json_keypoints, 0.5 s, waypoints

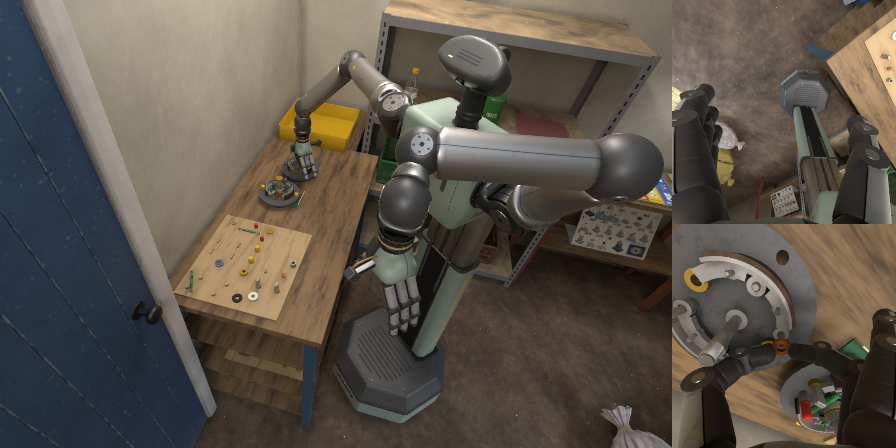R 140 -732 75, 0 1 -100, 0 100 1, 11, tips 0 -17 129, 23 88 140, 0 11 130, -23 92 138. L 493 265 546, 0 0 -100, 0 -100 0, 126, tips 0 76 145, 23 -74 147, 0 -74 147, -23 -74 147. Base. Camera 821 558 1135, -41 -59 -70, -86 51 8
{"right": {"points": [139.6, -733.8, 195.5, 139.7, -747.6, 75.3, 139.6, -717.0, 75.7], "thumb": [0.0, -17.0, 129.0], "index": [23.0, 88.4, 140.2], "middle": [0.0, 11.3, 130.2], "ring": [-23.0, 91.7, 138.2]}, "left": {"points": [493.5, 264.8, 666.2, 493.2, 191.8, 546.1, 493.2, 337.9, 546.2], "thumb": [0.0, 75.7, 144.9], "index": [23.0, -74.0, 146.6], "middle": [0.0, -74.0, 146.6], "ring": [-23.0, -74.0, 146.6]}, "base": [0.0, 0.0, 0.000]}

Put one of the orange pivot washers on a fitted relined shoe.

{"right": {"points": [139.0, -733.9, 189.4, 139.0, -742.4, 69.3, 138.9, -722.4, 69.5], "thumb": [0.0, -13.9, 127.4], "index": [23.0, 88.1, 140.4], "middle": [0.0, 6.8, 127.9], "ring": [-23.0, 92.1, 138.1]}, "left": {"points": [493.5, 264.8, 666.2, 493.3, 191.7, 546.2, 493.3, 337.8, 546.1]}}
